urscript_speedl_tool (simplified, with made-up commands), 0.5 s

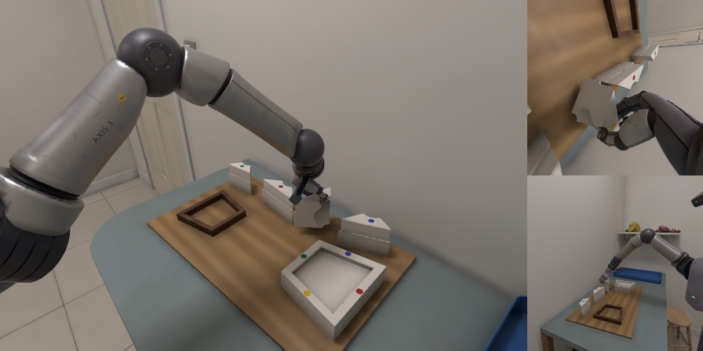R 110 427 615, 59 80 10, -51 28 81, 28, tips 14 18 104, 17 60 106, 3 57 105, -11 54 102. Base. Camera 531, -3 50 86, 100 5 0

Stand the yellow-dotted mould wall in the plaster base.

speedl(in_tool([0.040, -0.080, -0.055, -0.40, 0.06, -0.66]), a=5)
rq_move(214)
set_thumb([-0.004, 0.001, 0.001])
set_index([0.000, 0.000, 0.000])
set_middle([0.000, 0.000, 0.000])
set_ring([0.001, -0.004, 0.000])
set_base([0.000, 0.000, 0.000])
